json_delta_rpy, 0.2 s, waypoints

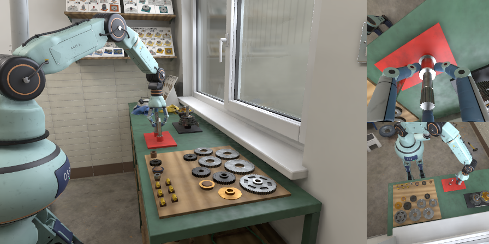R 432 436 82, 0 1 -100, 87 49 0, 31, tips 0 -25 147, 22 11 147, -18 10 146. Base. Camera 257 -753 403, 25 93 -26, 97 -26 -2

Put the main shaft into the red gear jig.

{"arm": {"position": {"x": 0.1, "y": 0.0, "z": 13.2}, "rotation": {"roll": -0.1, "pitch": 0.0, "yaw": 0.0}, "grip": 0.36, "thumb": {"thumb_x": 0.0, "thumb_y": -10.5, "thumb_z": -0.5}, "index": {"index_x": 9.0, "index_y": 6.5, "index_z": -0.5}, "middle": {"middle_x": -11.0, "middle_y": 7.0, "middle_z": 0.5}}, "base": {"forward": -0.1, "left": 0.2, "turn_left": 0.0}}
